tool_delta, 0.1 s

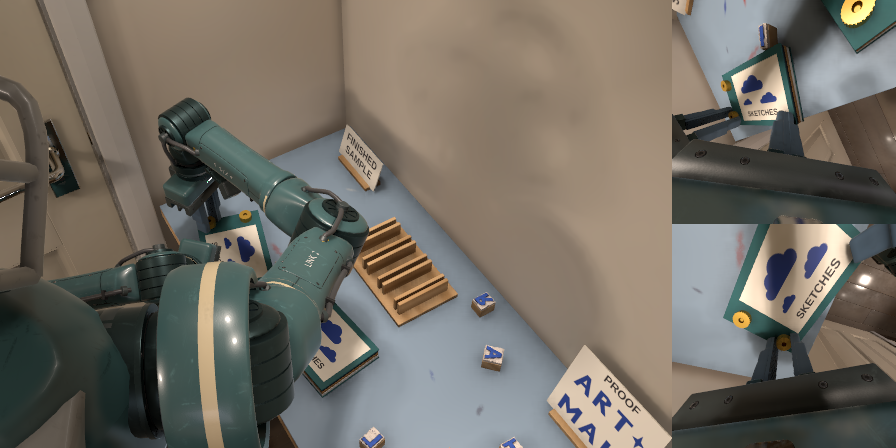R -247 937 823, 0 100 0, -52 0 -86, 19. L -225 940 697, 12 81 57, -23 58 -78, 0. Base. Camera 978, -3 76 65, 100 4 0

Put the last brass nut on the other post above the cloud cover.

R501500503499500501514 L500502502499500500500 B500500500
